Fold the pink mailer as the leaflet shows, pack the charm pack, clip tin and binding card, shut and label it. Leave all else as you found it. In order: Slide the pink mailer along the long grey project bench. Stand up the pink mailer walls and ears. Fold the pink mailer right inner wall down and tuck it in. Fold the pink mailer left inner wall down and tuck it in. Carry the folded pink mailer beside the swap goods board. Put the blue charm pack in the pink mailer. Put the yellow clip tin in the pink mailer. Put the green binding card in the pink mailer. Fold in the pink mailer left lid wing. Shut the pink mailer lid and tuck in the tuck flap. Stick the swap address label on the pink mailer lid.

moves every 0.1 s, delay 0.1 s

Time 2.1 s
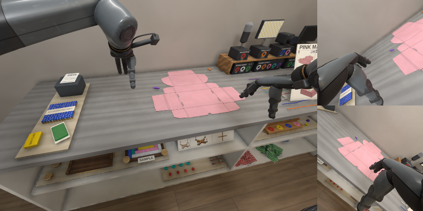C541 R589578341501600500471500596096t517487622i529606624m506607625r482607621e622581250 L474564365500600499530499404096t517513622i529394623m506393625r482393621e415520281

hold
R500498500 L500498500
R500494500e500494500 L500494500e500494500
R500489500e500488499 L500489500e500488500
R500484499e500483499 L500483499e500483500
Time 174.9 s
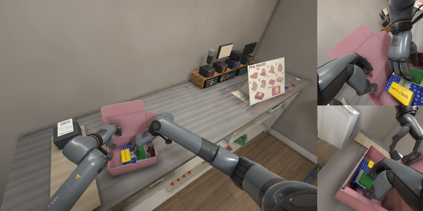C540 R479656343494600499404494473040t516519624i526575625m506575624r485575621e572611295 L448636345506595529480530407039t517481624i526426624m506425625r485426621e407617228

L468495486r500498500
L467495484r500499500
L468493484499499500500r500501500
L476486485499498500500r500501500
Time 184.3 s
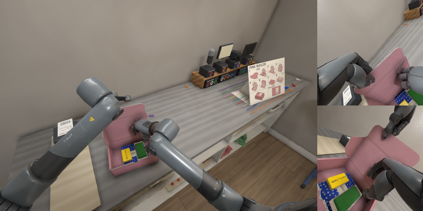C540 R476634352479596520431471566040t516519624i526575625m506576624r485574621e567625270 L453603359499600507519507402000t517460623i524446624m506449625r487451621e411598267

R527496506m500499500
R535494507e521496494
R537494507
R536495506
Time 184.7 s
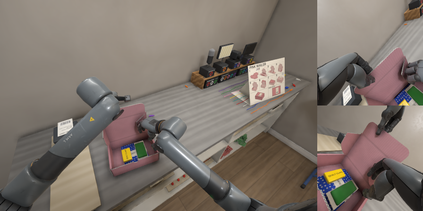C540 R488632354479596521431470566039t516519624i526575625m506574624r485575621e575623267 L453603359499600507519507402000t517461623i524446624m506449625r487452621e411598267

R530500498501499501500
R522506488502498502500
R513512475503496503500
R505516464503495504500
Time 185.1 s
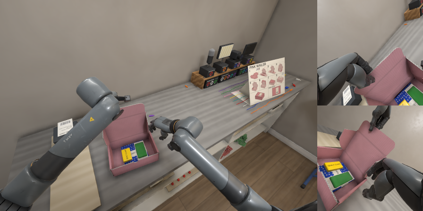C540 R499633351476595522430468564039t516519624i526575625m506574624r485575621e584621258 L453603359499600507519507402000t517461623i524446624m506449625r487452621e411598267

R502519458504495505500
R501519460504496505500
R501519470503497504500
R501519482501498502500
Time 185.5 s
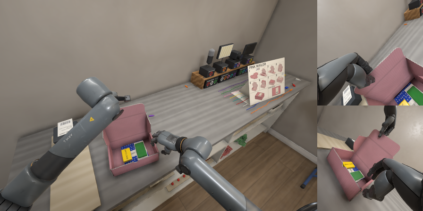C540 R500640335468591526429459557039t516519624i526575625m506574624r485575621e590619240 L453603359499600507519507402000t517461623i524446624m506449625r487452621e411598268

R501517492500498501500
R501513498
R500507501
hold
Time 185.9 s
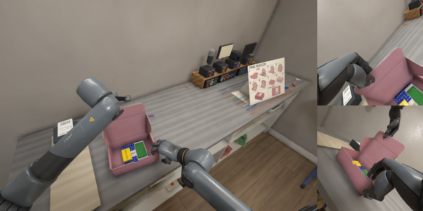C540 R500647332466591526428458555039t516519624i526575625m506574624r485575621e591617238 L453603359499600507519507402000t517461623i524446624m506449625r487452621e411598267

hold
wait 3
R500500502
hold
hold
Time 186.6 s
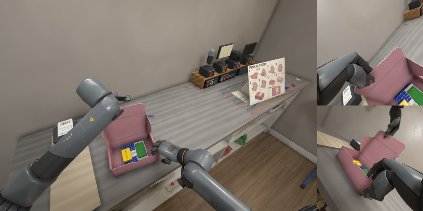C540 R500647332466591526428458555039t516519624i526575625m506574624r485575621e591618239 L453603359499600507519507402000t517461623i524446624m506449625r487452621e411598267

hold
R502500504500499500500
R503499508500498500500
R503500512500496500500e509497517
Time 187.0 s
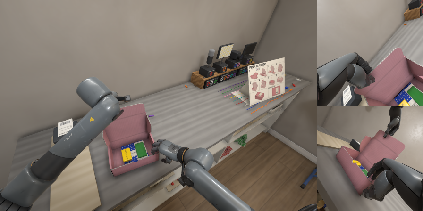C540 R501646334466591525428458554039t516519624i526575625m506574624r485575621e593617241 L453603359499600507519507402000t517461623i524446624m506449625r487452621e411598267

R504501514500496500500
R504504511500497500500
R502507506
R500508502500499500500
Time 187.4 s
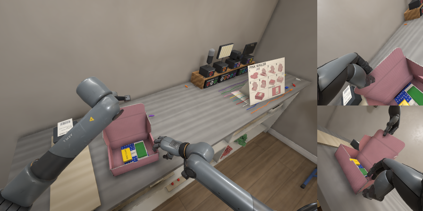C540 R502647337465590524425457551039t516519624i526575625m506574624r485575621e596615247 L453603359499600507519507402000t517461623i524446624m506449625r487452621e411598267

R500508500
R500508500
R500508501
Rm500500502
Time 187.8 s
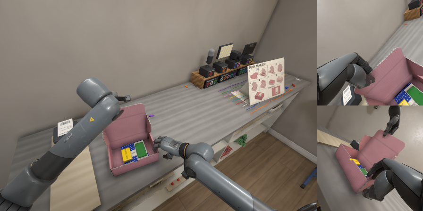C540 R501648338464590525425456550039t516519624i526575625m506575623r485575621e596615248 L453603359499600507519507402000t517461623i524446624m506449625r487452621e411598268

hold
L500504502500500500500
R501509501 L500504502503499501500
R501511501m500500502 L501505501507497502500
Rm500500503 L501505499511496503500e494507487
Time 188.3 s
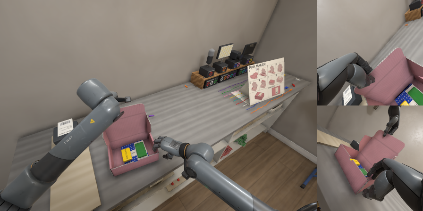C540 R501648338463590525425455549039t516519624i526575625m506575624r485575621e596615248 L453603359497599513521513403000t517461623i524446624m506449625r487451621e410600266

R500512501 L501506498515495504500e492509483
R500512501 L500508499517496504500
L500510499517497504500
L500512500517498504500t504474488m500508496r501508496
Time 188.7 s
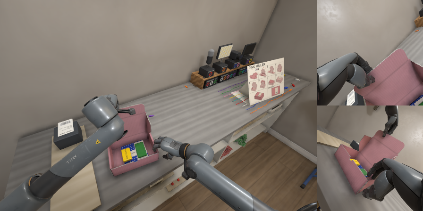C540 R501648338463589526425455549040t516519624i526575625m506576625r485575621e596615248 L454604359490593536524537410000t517460623i524446624m506448625r487449621e407604260

Rm500499502 L499514501518499505500
L499517502518500505500
L498520504517500504500t504476489i499515493r501510495
Rm500498502 L497523506517499504500t503474488m500511495r500506497
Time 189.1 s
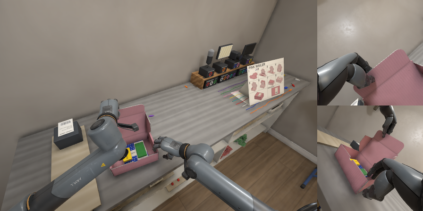C540 R501648338463589526426455549040t516519624i526575625m506576625r485575621e596615248 L454605359484579559520562424000t517459623i524444625m506447626r487448622e405608252

L497526508517499504500e499508484
L496529509516500504500e499507487
Rm500497501 L496530509516500504500e501506490
L496529509517500504500i499515493r500506498
